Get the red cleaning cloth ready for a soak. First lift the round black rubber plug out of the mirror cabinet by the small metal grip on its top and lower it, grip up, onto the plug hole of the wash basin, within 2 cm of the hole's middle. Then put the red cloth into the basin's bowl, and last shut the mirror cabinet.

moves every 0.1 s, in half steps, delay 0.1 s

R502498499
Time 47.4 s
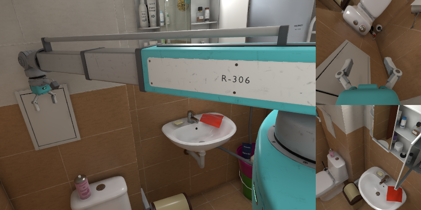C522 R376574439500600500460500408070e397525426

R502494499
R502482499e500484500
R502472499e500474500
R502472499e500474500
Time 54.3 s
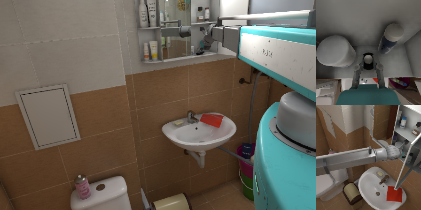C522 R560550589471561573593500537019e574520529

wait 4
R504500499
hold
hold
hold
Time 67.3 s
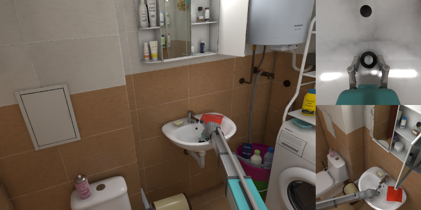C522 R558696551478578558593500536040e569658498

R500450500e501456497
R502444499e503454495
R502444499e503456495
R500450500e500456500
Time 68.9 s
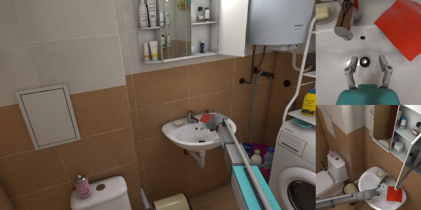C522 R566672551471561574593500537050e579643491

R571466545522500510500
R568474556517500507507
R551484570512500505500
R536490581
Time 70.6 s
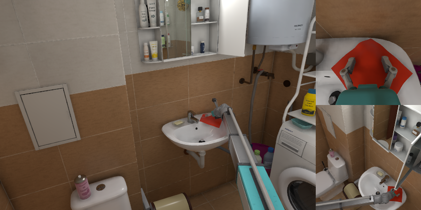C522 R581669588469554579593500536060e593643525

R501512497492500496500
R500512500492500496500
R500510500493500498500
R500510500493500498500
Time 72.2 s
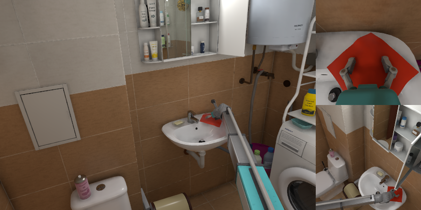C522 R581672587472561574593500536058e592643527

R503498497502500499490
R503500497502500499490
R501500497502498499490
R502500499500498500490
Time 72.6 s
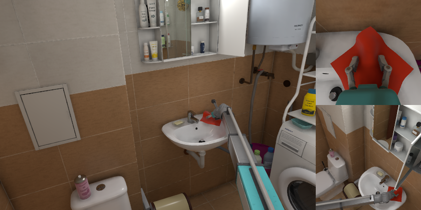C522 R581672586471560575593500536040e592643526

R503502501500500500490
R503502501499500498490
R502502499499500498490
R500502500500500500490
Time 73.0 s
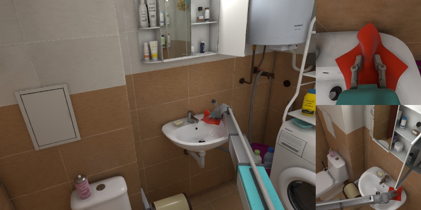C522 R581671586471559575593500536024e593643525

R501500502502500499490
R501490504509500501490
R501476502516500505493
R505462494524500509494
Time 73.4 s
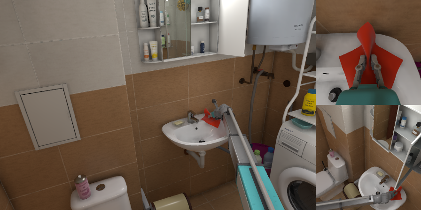C522 R581669586470554579593500536008e593643524

R507458489526500511500
R506472492517500507500
R501488497
hold
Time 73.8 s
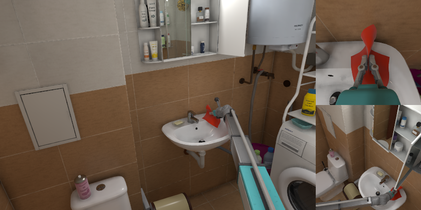C522 R582663585467542585593500536002e595643519

hold
R494500475500498500500
R486500450500496500500
R481498426499494503500
R478502419499492503500
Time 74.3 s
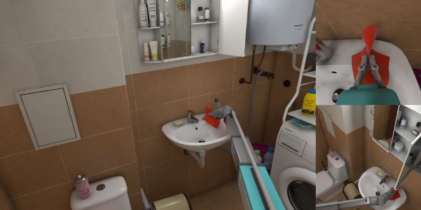C522 R580663578466542584593500538002e593643511

R475506416496492501500
R468512420489490499500
R459526429482490497500
R454536441475490495500
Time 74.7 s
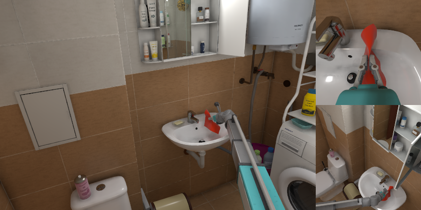C522 R574665560460546579590503544002e589643496

R456546460468490493500
R462546474466492492500
R468546485465494490500
R476542491465496490500
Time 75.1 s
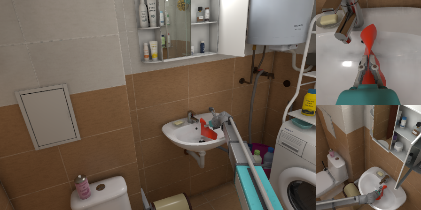C522 R564674552458565564587508548002e582643497

R486538496465498490500
R489536499467500489500
R494530502472502490500
R499524503476502491500
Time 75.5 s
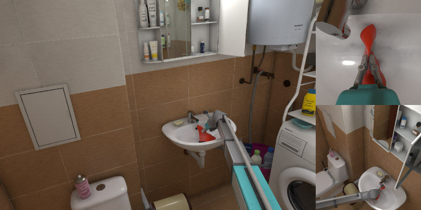C522 R561682551463581546588513546002e577643505

R503516501481500491500
R503512501485500492540
R501508502492500496540
R500502500497500499540
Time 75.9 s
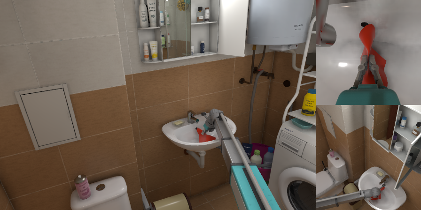C522 R561686552469588535589514544005e575643510

R499500498500500500537
hold
hold
hold
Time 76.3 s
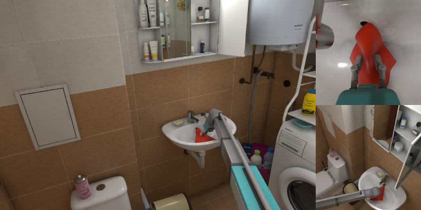C522 R561686552469588535589514544037e575643510

hold
R502498499503500501500
R502490499512498505500
R501480497522496510500
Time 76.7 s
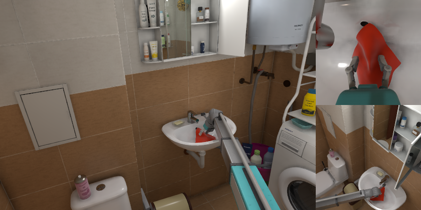C522 R561685552468587536589514544045e576643509

R503470495529496512500
R509464495533496512500
R516462497537498509500
R519462500535498506500
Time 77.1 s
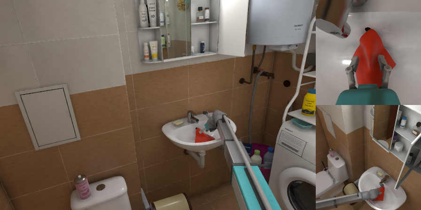C522 R562679551460575553586511550045e581643499

R520466502532498502500
R522470503525498500500
R516482503517498501500
hold
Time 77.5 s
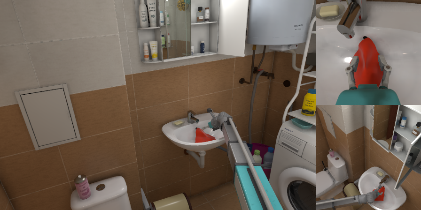C522 R566672551458561567585501552045e585643494

R500500500
hold
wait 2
R500498500
R500494500
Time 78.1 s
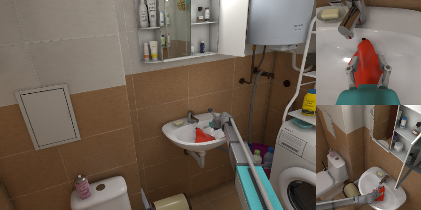C522 R567672551458560568585500552045e585643494

R500486500e498486501
R500480500e498478501
R502472499e500472500
R502468499e500466500
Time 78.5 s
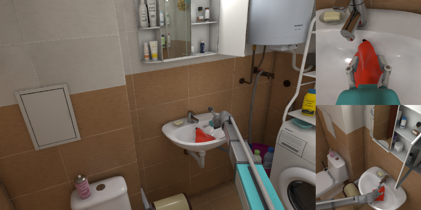C522 R566669551458560568585500552045e584639494

R500460500e500462500
R500456500e500458500
R500450500e499456498
R502444499e501456496
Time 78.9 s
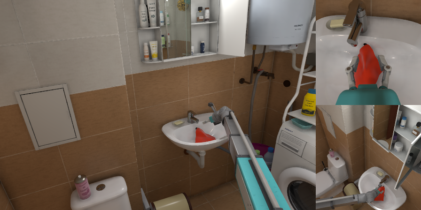C522 R566660551458560568585500552045e585630493

R502442499e501456497
R503446501e501456497
R501450502e498456501
R500450500e498456501
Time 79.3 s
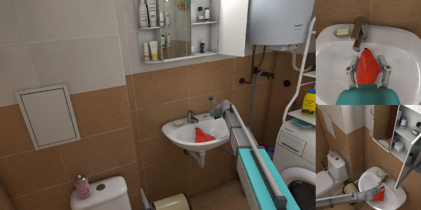C522 R567650551457558569585500552045e585620493

R500450500e499456498
R500446500e499456498
R500448500e499456498
R502446499e499456498
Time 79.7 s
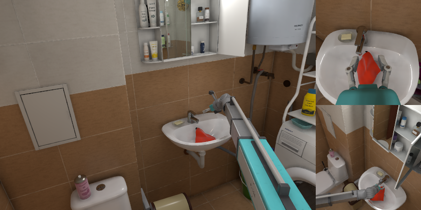C522 R566640551457558569585500552045e585610493

R502446499e500456500
R502448499e500456500
R500450500e498456501
R501450502e498456501
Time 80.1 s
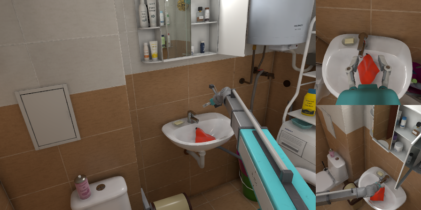C522 R567630551457558569585500552045e585600493

R501448502e500456500
R502446499e499456498
R502446499e499456498
R500450500e498456501
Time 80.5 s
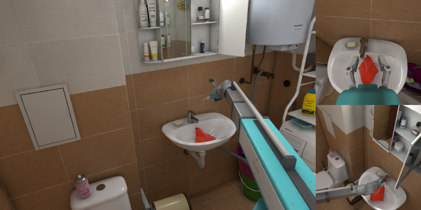C522 R567619551457558569585500552045e585590493

R500450500e498456501
R500450500e499456498
R502448499e500456500
R502448499e500456500
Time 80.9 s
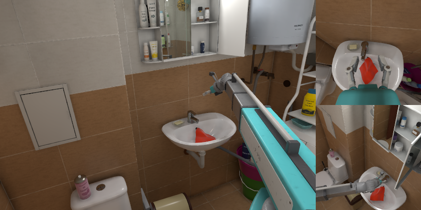C522 R566610551457559569585500552045e585580493

R502450499e500456500
R500448500e500456500
R501448502e498456501
R500448500e500456500
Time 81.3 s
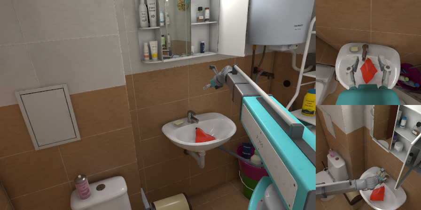C522 R566600551457559569585500552045e585570493

R502450499e500456500
R502448499e499456498
R501446502e500456500
R500448500e500456500
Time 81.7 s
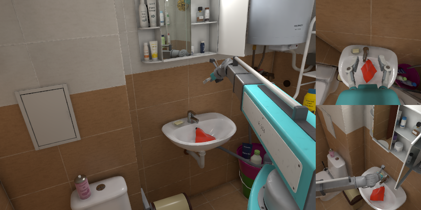C522 R567590551457559569585500552045e585560493

R500450500e499456498
R502450499e500456500
R502452499e500456500
R502458499e499456503
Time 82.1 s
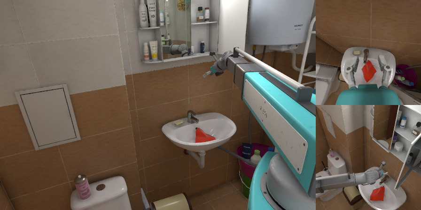C522 R567580551458559569585500552045e585550493

R500466500e497460503
R501474502e499472503
R501482502e498482501
R502490499e500488500
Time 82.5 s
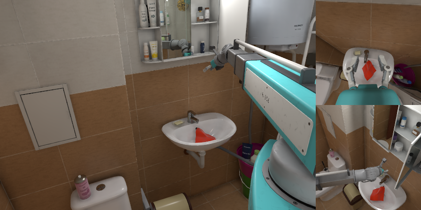C522 R566573551458560568585500552045e584543494

R502496499e499496498
hold
hold
R500498500
R500490500e498490501
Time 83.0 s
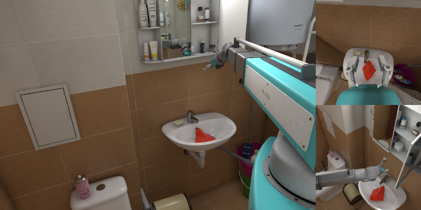C522 R566572551458560568585500552045e585543494

R500474500e498474501
R502458499e499460498
R502446499e501454497
R502442499e501454496
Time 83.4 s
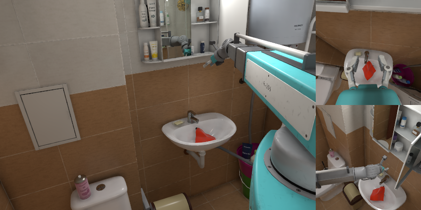C522 R566564551458559568585500552045e585535493

R502444499e501456497
R500446500e499456498
R500450500e498456501
R501454502e499456503
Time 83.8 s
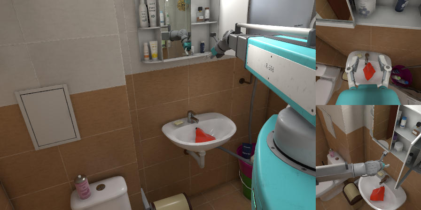C522 R566554551457559569585500552045e585525493

R503464501e497458505
R502482499e499476503
Re498494501
hold
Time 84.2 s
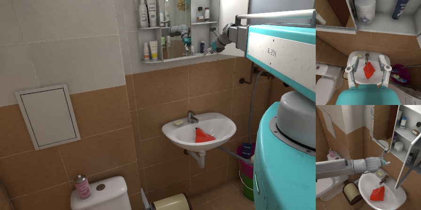C522 R566549551458560568585500552045e585520494

hold
hold
R525498488500500500496
R550498474500500500490
R572496462
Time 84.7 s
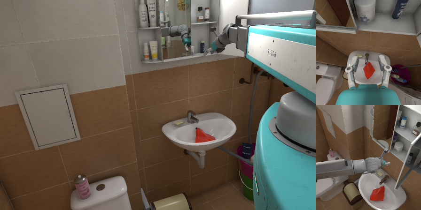C522 R570549549458560568585500552044e589520491

R583496457501498502488
R585498456
R585498456502498499493
R587498456502498499500
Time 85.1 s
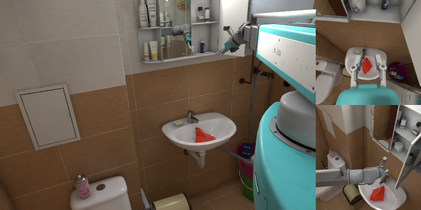C522 R587549540457559568585501553029e604520482

R589498457501498502490
R592498465501496502500
R592498473502492499489
R594498485502488499500
